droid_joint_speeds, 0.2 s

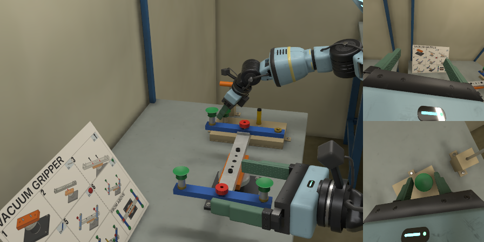R joints 117 50 -110 55 -91 46 -156, 697 -526 68, 49 -13 -86, -24 -97 1, 54. L joints 19 80 42 139 55 -52 -140, 472 370 435, 99 -15 -8, -16 -98 -9, 110. Torso joints 417. Base. Camera 373 870 825, 29 -83 -48, -95 -31 -5

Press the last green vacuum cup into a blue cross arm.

[-0.01, 0.00, 0.02, -0.02, 0.04, 0.01, -0.03, 0.88, 0.00, 0.00, 0.00, 0.00, 0.00, 0.00, 0.00, 0.00, 0.000, 0.000, 0.000, 0.00]
